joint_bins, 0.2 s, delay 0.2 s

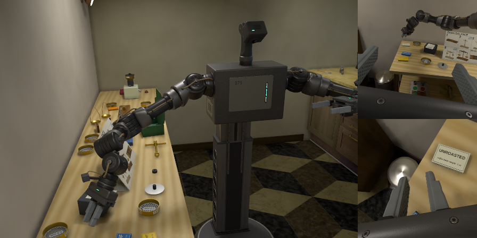R joints 41 63 -25 68 -58 -48 -71, 576 -731 956, 41 -48 -78, -76 -65 0, 26. L joints 56 61 -39 120 -33 36 -105, 454 170 1251, 1 -100 -7, -99 0 -13, 110. Torso joints 787. Base. Camera 1481 -533 1637, -93 13 -35, 15 99 -3

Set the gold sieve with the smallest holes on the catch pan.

107 140 128 121 147 151 124 59 128 128 128 128 128 128 128 255 128 128 128 128
